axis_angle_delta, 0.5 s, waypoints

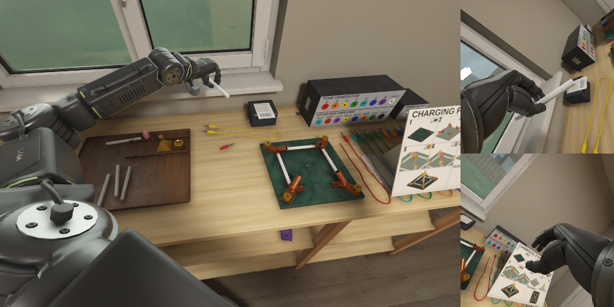R 511 -288 371, 58 27 -77, 70 32 64, 28, tips 13 19 105, 20 59 105, 5 60 105, -8 34 55, -18 33 50. L 618 416 290, 48 7 -87, -86 25 -45, 7, tips 11 -28 105, 20 -47 106, 5 -49 106, -9 -36 48, -18 -35 44. Base. Head 32 48. Camera 120 42 630, 57 36 -74, 53 -85 0

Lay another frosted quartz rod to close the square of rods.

right position: 0.0 0.0 0.0; rotation: -0.79 0.61 0.08 0.2; thumb: 0.0 0.0 0.0; index: 0.0 -0.1 0.0; ring: 0.0 0.0 -0.1; little: 0.0 0.0 0.0
left position: 1.2 -0.9 2.1; rotation: 0.07 -0.70 -0.71 4.6; gripper: 0.0; thumb: 0.3 -1.0 -0.3; index: -0.1 0.4 -0.1; middle: 0.0 0.4 -0.2; ring: 0.0 0.0 0.0; little: 0.1 0.1 0.0
base: 0.0 0.0 0.0
